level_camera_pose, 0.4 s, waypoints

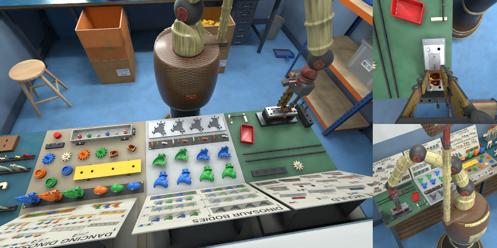R 502 696 587, -1 100 1, -14 -1 99, 33. Base. Camera 800, 2 83 56, 100 -2 0
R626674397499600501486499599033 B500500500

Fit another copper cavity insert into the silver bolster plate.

R626676397499600501486499599023
